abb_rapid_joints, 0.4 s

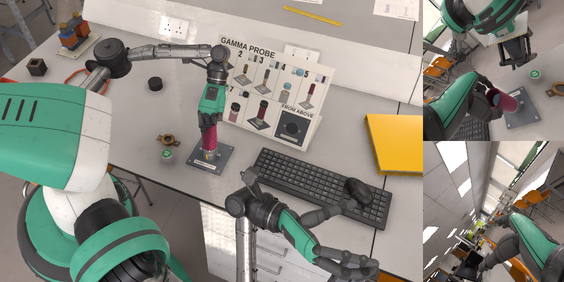R joints 30 43 1 139 134 102 -59, 391 -454 438, 83 -54 17, -56 -82 10, 96, tips 15 -12 123, 21 106 124, 4 106 125, -13 107 122, -28 104 102. L joints 103 36 -91 81 133 -98 -93, 445 109 173, 1 0 -100, 79 62 0, 31, tips 15 -16 124, 16 -78 126, 6 -45 63, -10 -43 56, -22 -42 51. Torso joints 292. Base. Camera 52 -539 1019, 33 53 -78, 83 -56 -4
T_ROB_R: MoveAbsJ [30.3,42.8,0.8,139.4,134.4,101.8,-58.6], vmax, fine, tool0;
T_ROB_R: g_MoveTo 96.0;
T_ROB_R: Set_thumb [14.9,-12.0,123.1];
T_ROB_R: Set_index [21.1,105.6,124.2];
T_ROB_R: Set_middle [3.9,106.3,125.3];
T_ROB_R: Set_ring [-12.6,106.7,121.6];
T_ROB_R: Set_little [-28.1,104.4,102.2];
T_ROB_L: MoveAbsJ [102.9,36.3,-91.5,80.8,133.1,-97.9,-93.2], vmax, fine, tool0;
T_ROB_L: g_MoveTo 30.6;
T_ROB_L: Set_thumb [14.6,-16.0,124.5];
T_ROB_L: Set_index [15.5,-78.4,125.5];
T_ROB_L: Set_middle [6.2,-44.8,62.8];
T_ROB_L: Set_ring [-10.0,-43.1,55.8];
T_ROB_L: Set_little [-22.0,-42.2,51.1];
Set_torso [291.6];
Set_base [0.0,0.0,0.0];

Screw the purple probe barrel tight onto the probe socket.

T_ROB_R: MoveAbsJ [30.7,42.8,0.6,139.5,134.4,102.0,-58.9], vmax, fine, tool0;
T_ROB_L: MoveAbsJ [103.5,45.0,-91.4,90.3,131.7,-83.4,-73.5], vmax, fine, tool0;
T_ROB_L: g_MoveTo 38.6;
T_ROB_L: Set_thumb [14.6,-10.0,124.5];
T_ROB_L: Set_index [15.0,-84.3,125.5];
T_ROB_L: Set_middle [6.2,-44.3,65.8];
T_ROB_L: Set_ring [-10.0,-41.6,58.2];
T_ROB_L: Set_little [-21.5,-41.2,53.1];
Set_torso [290.7];
Set_base [0.1,0.0,0.0];
